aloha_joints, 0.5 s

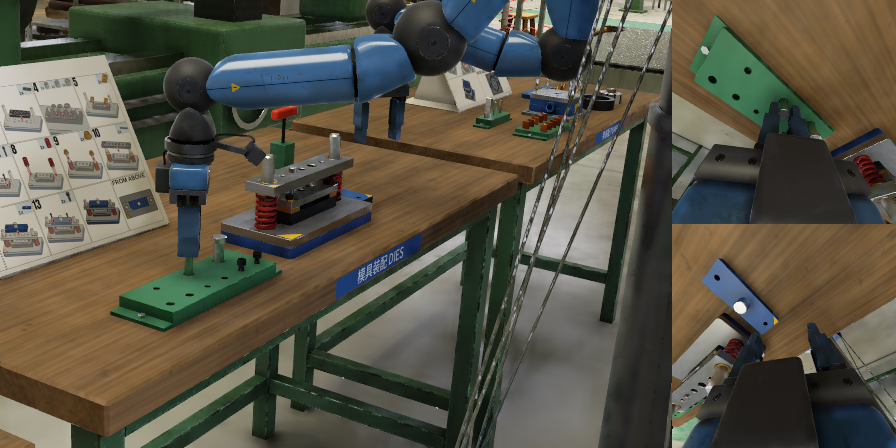R joints 4 -7 111 0 -105 46, 388 -236 130, -1 0 -100, -77 -64 1, 65. L joints 10 28 54 0 -82 3, 583 304 65, 0 0 -100, 23 -97 0, 17. Torso joints 830. Base. Camera 203 1577 529, 13 -94 -30, -99 -16 7
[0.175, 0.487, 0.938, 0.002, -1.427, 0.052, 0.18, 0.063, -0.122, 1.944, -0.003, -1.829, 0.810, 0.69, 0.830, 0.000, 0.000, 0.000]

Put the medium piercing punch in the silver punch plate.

[0.158, 0.435, 1.192, 0.003, -1.621, 0.023, 0.00, 0.064, -0.122, 1.945, -0.002, -1.829, 0.809, 0.69, 0.830, 0.000, 0.000, 0.000]
